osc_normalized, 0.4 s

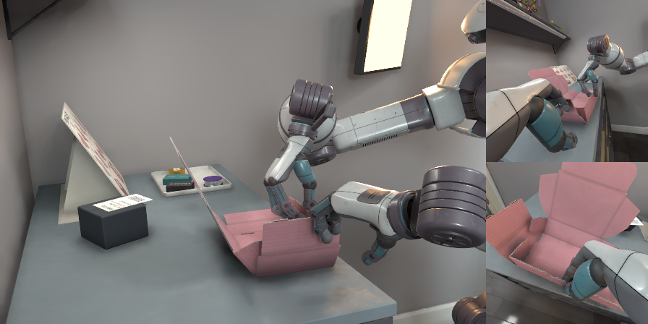R 710 106 913, -29 24 -92, 96 4 -29, 0, tips 21 48 153, 28 65 153, 7 68 152. L 708 358 947, -1 -58 -82, -59 66 -46, 52, tips 21 -22 153, 30 -94 154, 6 -94 155. Base. Camera 1026 1145 1283, -18 -96 -22, -98 19 -5

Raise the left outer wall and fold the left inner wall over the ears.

[0.000, 0.000, 0.000, 0.000, 0.000, 0.000, 1.00, 0.000, 0.000, 0.000, 0.000, 0.000, 0.000, 0.000, 0.000, 0.000, 0.124, -0.125, 0.066, 0.076, -0.270, -0.362, 0.13, 0.000, 0.000, 0.000, 0.000, 0.000, 0.000, 0.000, 0.000, 0.000, 0.000, 0.000, 0.000]
